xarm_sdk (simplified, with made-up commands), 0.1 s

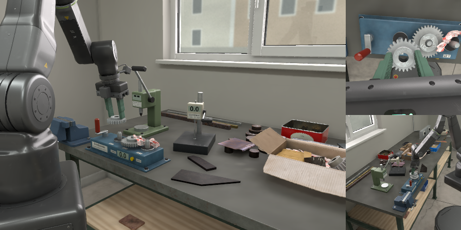R 328 356 157, 14 10 -98, 60 -80 0, 41. Camera 144 -600 384, 38 89 -23, 92 -39 0
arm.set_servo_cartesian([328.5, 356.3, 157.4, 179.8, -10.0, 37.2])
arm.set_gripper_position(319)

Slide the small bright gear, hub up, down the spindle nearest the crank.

arm.set_servo_cartesian([339.1, 373.0, 136.1, 179.8, -9.9, 37.6])
arm.set_gripper_position(270)
